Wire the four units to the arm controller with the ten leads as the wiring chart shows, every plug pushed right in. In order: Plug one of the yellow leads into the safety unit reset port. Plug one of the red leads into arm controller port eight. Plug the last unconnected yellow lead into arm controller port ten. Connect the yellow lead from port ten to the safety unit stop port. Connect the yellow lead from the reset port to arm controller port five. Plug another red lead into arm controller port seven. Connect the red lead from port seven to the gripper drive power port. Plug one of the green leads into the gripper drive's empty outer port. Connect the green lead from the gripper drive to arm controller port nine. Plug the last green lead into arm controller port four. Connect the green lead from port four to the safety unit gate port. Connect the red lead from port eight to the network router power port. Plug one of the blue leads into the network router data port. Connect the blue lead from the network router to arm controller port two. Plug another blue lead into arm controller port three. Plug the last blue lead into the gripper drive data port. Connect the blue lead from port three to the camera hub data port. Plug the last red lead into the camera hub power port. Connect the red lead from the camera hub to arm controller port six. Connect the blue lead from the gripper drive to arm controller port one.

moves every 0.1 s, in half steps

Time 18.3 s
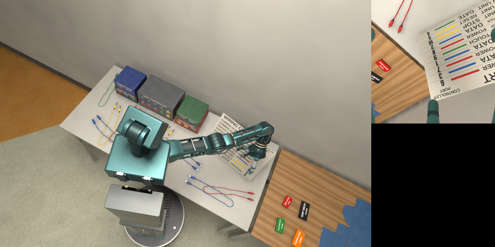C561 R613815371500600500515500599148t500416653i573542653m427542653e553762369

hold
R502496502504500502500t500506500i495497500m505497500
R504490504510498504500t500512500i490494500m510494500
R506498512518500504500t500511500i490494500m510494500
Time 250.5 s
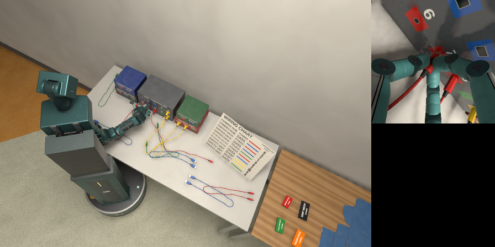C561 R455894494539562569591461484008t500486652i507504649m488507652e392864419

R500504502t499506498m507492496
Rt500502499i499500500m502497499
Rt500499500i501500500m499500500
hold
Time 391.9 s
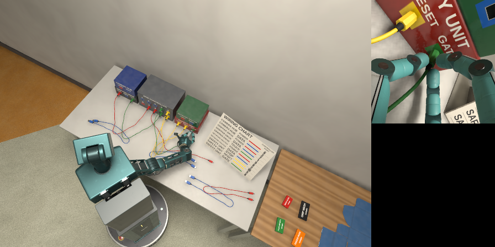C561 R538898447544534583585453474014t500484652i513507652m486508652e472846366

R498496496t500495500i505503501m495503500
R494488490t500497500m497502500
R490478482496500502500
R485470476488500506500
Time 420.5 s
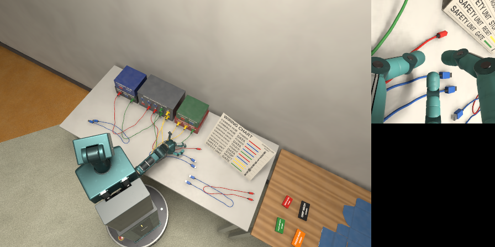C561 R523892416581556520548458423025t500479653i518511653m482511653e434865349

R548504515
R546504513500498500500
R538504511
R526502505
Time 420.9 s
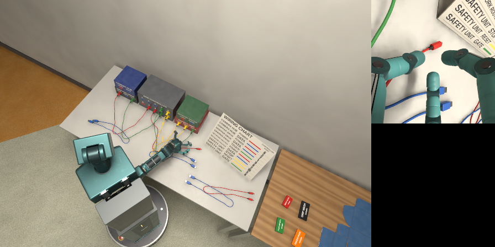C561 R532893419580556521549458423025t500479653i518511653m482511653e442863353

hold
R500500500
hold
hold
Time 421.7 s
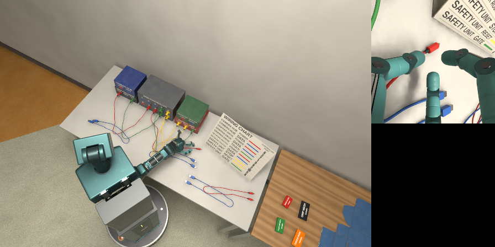C561 R537895419581556513542459419025t500479653i518511653m482511653e445862356

R530512505500520500500
R530514505500520500500
R530512505500522500500
R530512505500522500500
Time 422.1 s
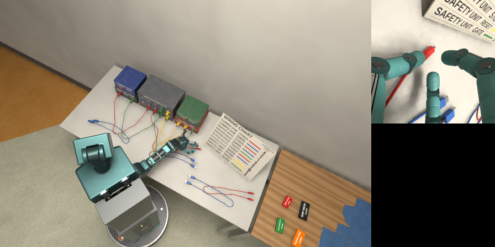C561 R544897420583556500528459413025t500479653i518511653m482511653e450859362

R528512505500520500500
R524514503500516500500
R518516502500510500500
R512518500500506500500
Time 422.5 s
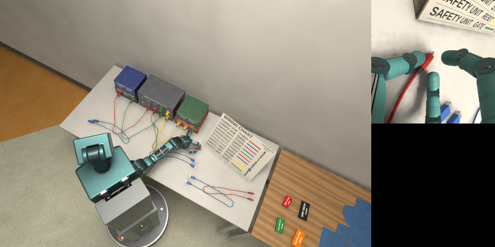C561 R549900421582556491519459411025t500479653i518511653m482511653e455856367

R508520498
R506518500
R504512500
hold
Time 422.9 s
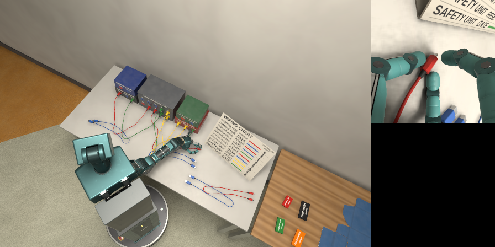C561 R550903420582556491518459411024t500480652i518511653m482510652e456855368

hold
Rt500502501i497498500m502499500
Rt500504500i495497500m504498500
Rt500504500
R500506498t500504500i495497500m504498500
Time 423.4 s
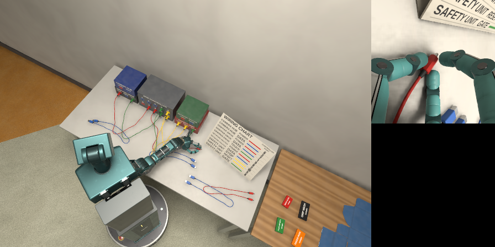C561 R550904421582556491518459411018t500483652i515509653m485509652e456855368

R500506498t500501499i497498498m502499499
Rt500504498i494496496m506497497
R500508500t500507496i491495494m510494494
Rt500508496i491495495
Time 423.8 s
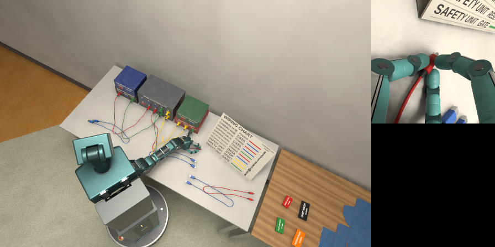C561 R550904420582556491518459411009t500486651i508505649m487507651e456855368

Rt500507497
hold
R498504498
R496492498500498500500
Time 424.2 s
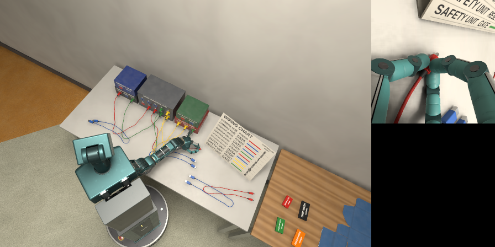C561 R550904420582556491518459411005t500486651i503502647m487507651e456855368

R494480498500496500500
R494472498500496500500t500506498i501501501m507496497
R494472498500496500500t500504499i503502502m505497498
R494474500t500503499i505502503m504498499
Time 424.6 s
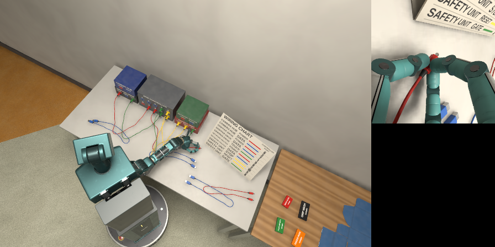C561 R549899420582556493521459411006t500486652i504502647m487507652e455856366

R494476500500498500500t500502499i505503503m503498499
R496484500
hold
Rt500504499i499500500m505497498
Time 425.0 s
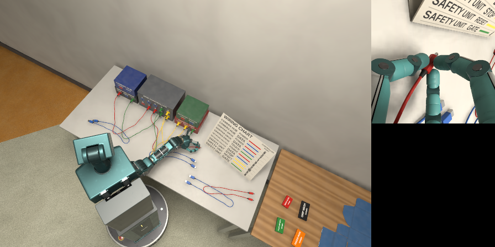C561 R548896420582556494522459412010t500485652i509505650m487508652e454857365

hold
R498498500500498500500t500504498i498499499
R492488504500492500500t500505498m506496497
R484476506500486500500
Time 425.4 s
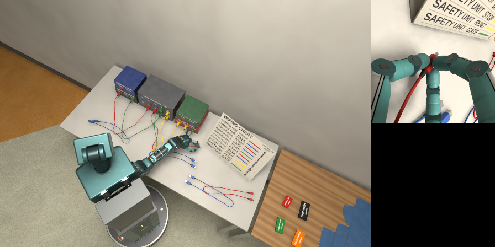C561 R548895421583556496524459412008t500486652i507504650m487508652e453857365

R472466511500478500500
R462462517500470500500
R458460523502466498500i499499499
R457462525502466498500t500506497i497498499m508495496
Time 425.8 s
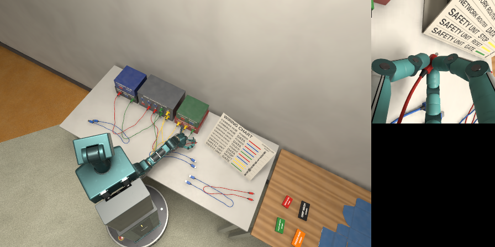C561 R539886425582555516544459420008t500486652i506504649m487508652e450859361

R455464529500464500500t500507496i496498498m509494495
R455466529500464500500t500508496i496498498m511494494
R455466529500464500500t500509496i496498498m512493494
R455466529500464500500t500510495i496498497m513492492
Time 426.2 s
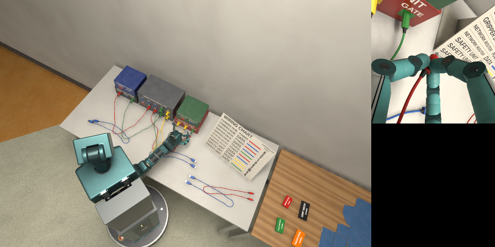C561 R528878432574555538564459435004t500486652i503502647m487507652e448860360

R455466531500464498500
R457466531500464498500m512493493
R457468531502464500500t500508496i500500501m510494494
R459468529502464500500t500507497i501501501m509495495
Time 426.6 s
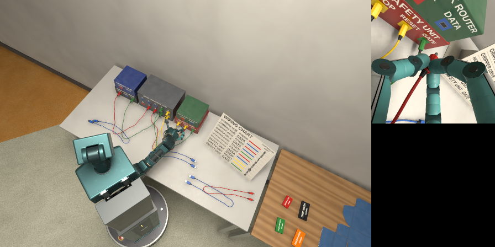C561 R518871440562554557578459454004t500486652i502501647m487507652e449860361

R459470527500464500500t500509496i499500500m511493494
R463474527500464500500t500507496i501500500m509494495
R472478523500464498500t500508496i499500499m510494494
R482488516500468498500t500507497i501501501m508495496
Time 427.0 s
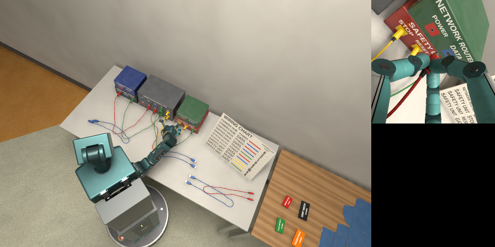C561 R511866445546553571587457476004t500486652i503502647m487507652e453858363

R496506516500478500500m508495496
R508524520500488502500m509494495
R515534528t500504498i503502501m505496497
R517538532500500500500i503502501m505497497
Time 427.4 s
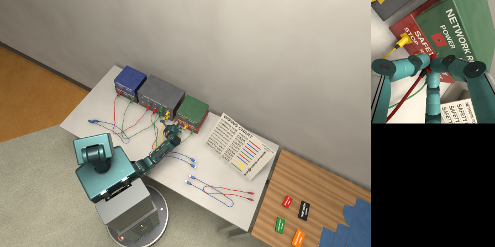C561 R512871450539554575589458483006t500486652i505503648m487507652e456856365

R517532530
R515522528t500506497i499500499m507495496
R508512516t500508496i496498498m509494495
Rt500505498i500500501m505496497
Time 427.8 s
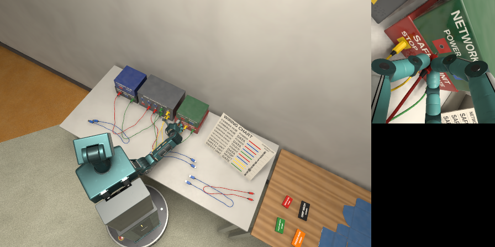C561 R515875455539553575589458483006t500486652i505503648m487507652e458854368

Rt500504498i501501501
Rm506496497
R500500502
R504500512496500502500t500505498i499500500
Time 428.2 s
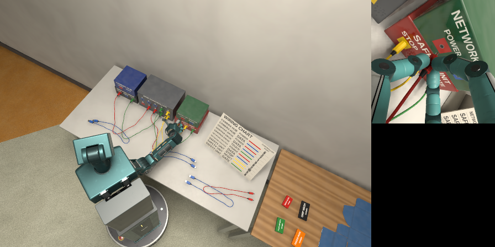C561 R515875455539554575589458483007t500486652i506504649m487508652e458854368

R510500522494500502500
R510500520496500502500
R506500514498500502500
R504498510
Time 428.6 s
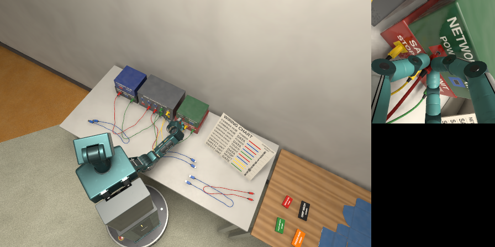C561 R517876459539556573590459484007t500486652i505503649m487508652e461851372

R504498508
R504500508
R504500508m507496497
Rt500507497i498499499m508495496
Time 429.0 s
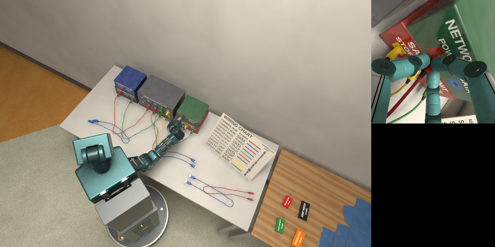C561 R517876460538557573590459485006t500486652i505503649m487508652e462850373

Rt500508496i497498497m510494495
Rt500509496i496498497m511493494
Rt500509495i496498497m512493493
Rt500512494i494497496m515491491
R504500506
R504500508
hold
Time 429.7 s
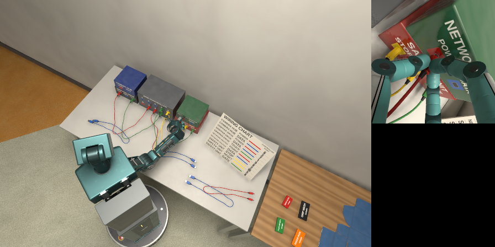C561 R517876460538557573590459485004t500487651i503502647m487507651e462849374

hold
R504502506i495498497m514492492
R504504506t500510495i497498498m513492493
R502504504t500509496i498499499m512493494
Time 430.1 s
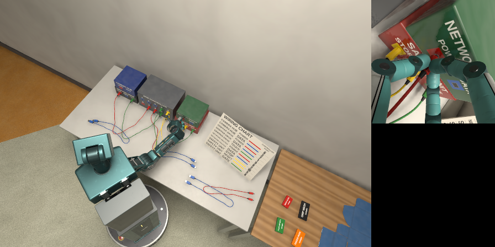C561 R517876460538557573590459484004t500487651i503502647m487507651e462849374

R502504502t500507497m509495496
Rt500502499i499500500m503498499
Rt500499500i501500500m500500499
Rm499500500
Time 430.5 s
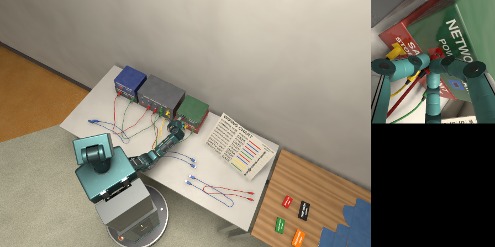C561 R517876460539556573590459484005t500486652i503502647m487508652e462850373

Rt500498499i502501500m499501499
Ri502501500
Rt500499500
R498500500
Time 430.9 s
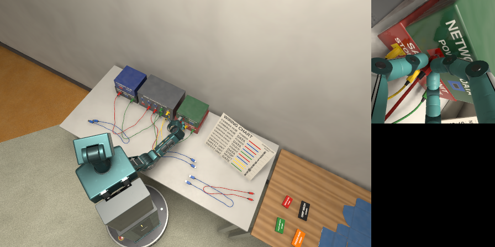C561 R518876461539556573590459484009t500484651i505503647m485509651e462849373

R498500498502500498500
R496502492508500494500
R494504486516500492500
R492506482520502490500
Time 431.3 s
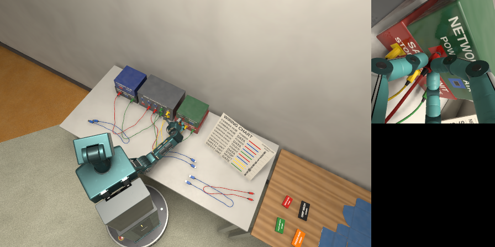C561 R517877459541549577588456481010t500483652i505503647m485509651e460852370

R492506482520502490500t500500501i509505506m500500502
R492508484520500490500t500501500i506504504m501500500
R494508486518500490500t500504498i501501501m505497498
R496506492t500500501i504502502m501499500
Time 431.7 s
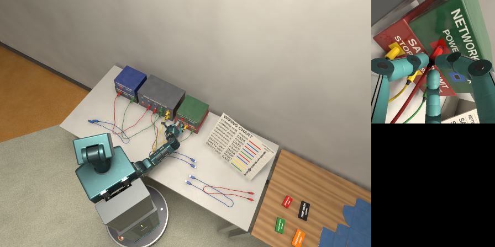C561 R515878456545535582584453474010t500486651i510506650m487507651e454857364

R498502498504500498500t500499501
hold
hold
Rt500503500i498499500m501499500
Rt500505500i496498500m504498500
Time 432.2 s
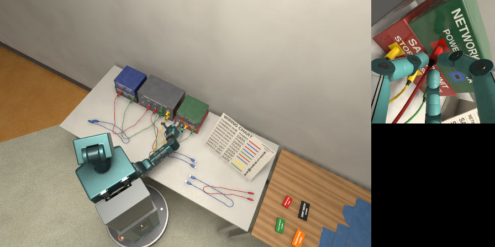C561 R515878456545534583584453474013t500485653i513507653m487508652e453858363

R500500502t500505500
Rt500501500i499499500m501500500
Rt500505498i495497497m504497498
Rt500507496i491495495m508495495
